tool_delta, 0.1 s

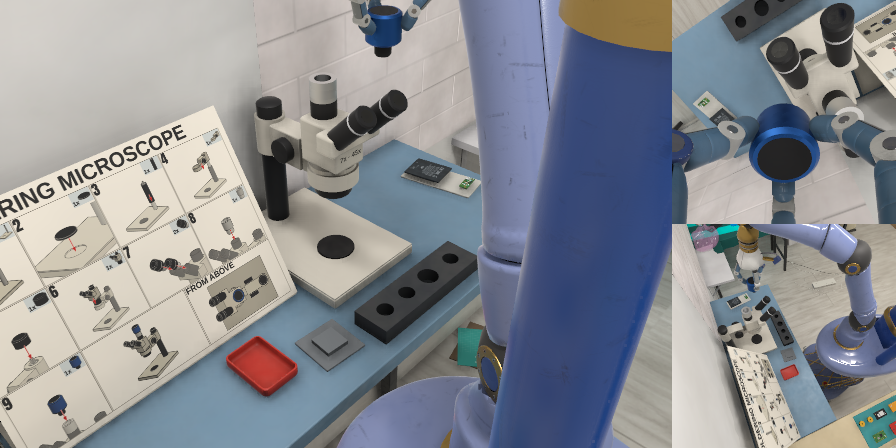R 55 291 846, -4 100 3, -97 -5 23, 42, tips 0 -28 146, 25 14 146, -25 14 146. Base. Camera 678, -1 59 81, 100 2 0

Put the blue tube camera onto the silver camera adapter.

R508550492500500500485t500513495i480489491m520490491 B500500500
